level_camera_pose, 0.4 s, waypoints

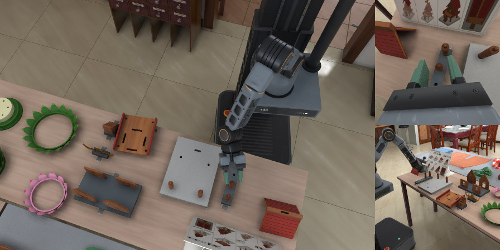R 180 1242 376, 9 64 -76, -99 0 -11, 43. Base. Camera 2065, 0 90 44, 100 0 0
R545810344509564424401500489043 B500500500

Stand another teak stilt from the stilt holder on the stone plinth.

R546825340509564424401500489043
